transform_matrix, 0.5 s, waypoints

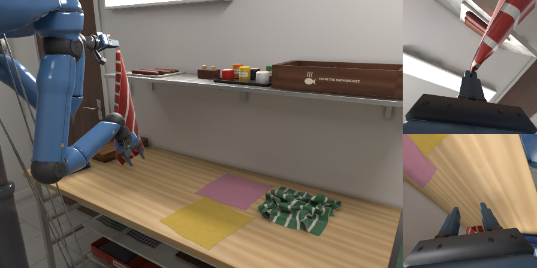R 387 -168 209, 51 9 -86, -76 51 -40, 48. L 559 74 671, 99 7 -8, -9 94 -34, 3. Base. Camera -545 -1105 724, 80 52 -30, 54 -84 -2
right matrix: -0.404 -0.759 0.510 0.387 -0.854 0.512 0.087 -0.168 -0.327 -0.401 -0.856 0.209; gripper: 0.048
left matrix: -0.046 -0.093 0.995 0.559 -0.344 0.936 0.072 0.074 -0.938 -0.339 -0.075 0.671; gripper: 0.003
base: 0.000 0.000 0.000

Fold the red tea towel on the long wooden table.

right matrix: -0.473 -0.541 0.695 0.401 -0.666 0.737 0.120 -0.115 -0.577 -0.406 -0.709 0.212
left matrix: -0.021 -0.163 0.986 0.559 -0.353 0.924 0.145 0.060 -0.935 -0.346 -0.077 0.671; gripper: 0.001
